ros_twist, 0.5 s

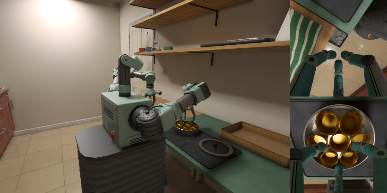R 551 66 100, 0 0 -100, -51 -86 0, 62, tips 0 -38 146, 34 20 147, -33 20 147. L 364 295 180, 0 0 -100, -49 -87 0, 12, tips 0 14 147, 12 -7 147, -12 -7 147. Base. Camera -269 -699 546, 49 84 -24, 86 -51 1

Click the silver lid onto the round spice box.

right_twist: {linear: {x: 0.000, y: -0.023, z: -0.001}, angular: {x: 0.00, y: 0.00, z: 0.00}}
right_gripper: {position: 0.051}
right_thumb: {thumb_x: 0.000, thumb_y: 0.004, thumb_z: 0.000}
right_index: {index_x: -0.007, index_y: -0.006, index_z: -0.002}
right_middle: {middle_x: 0.005, middle_y: -0.003, middle_z: 0.000}
left_twist: {linear: {x: 0.000, y: 0.000, z: 0.000}, angular: {x: 0.00, y: 0.00, z: 0.00}}
left_gripper: {position: 0.012}
left_thumb: {thumb_x: 0.000, thumb_y: 0.000, thumb_z: 0.000}
left_index: {index_x: 0.000, index_y: 0.000, index_z: 0.000}
left_middle: {middle_x: 0.000, middle_y: 0.000, middle_z: 0.000}
cmd_vel: {linear: {x: 0.000, y: 0.000}, angular: {z: 0.000}}
